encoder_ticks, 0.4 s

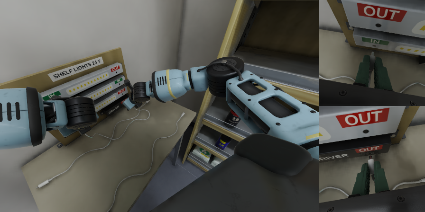R joints 119 25 -114 79 60 -37 -133, 704 -111 55, 63 23 -75, 45 -89 11, 10. L joints 134 15 -120 100 65 -82 -68, 590 121 124, 57 35 -74, 42 -90 -10, 10. Torso joints 410. Base. Camera 185 -39 501, 65 -34 -68, -47 -88 0
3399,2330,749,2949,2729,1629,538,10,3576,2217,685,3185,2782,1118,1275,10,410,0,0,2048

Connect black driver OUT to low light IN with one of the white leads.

3404,2294,735,2888,2790,1650,495,0,3574,2224,685,3156,2779,1136,1241,1,409,0,0,2048
